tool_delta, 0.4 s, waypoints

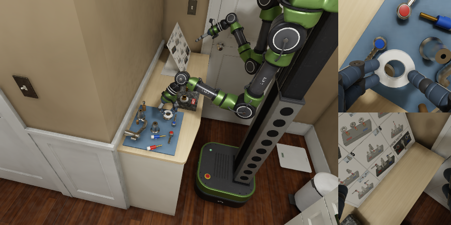R 299 701 1465, -33 77 55, 85 0 52, 126, tips 0 -75 146, 12 74 147, -12 74 147. L 33 868 855, 0 100 0, -93 0 -36, 37, tips 0 26 143, 12 -29 146, -12 -28 146. Base. Camera 988, 3 71 70, 100 -5 0

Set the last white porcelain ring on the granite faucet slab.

R500500500i500500500m500500500 L413418490501499503485t500467485i500529490m500529489 B500500500
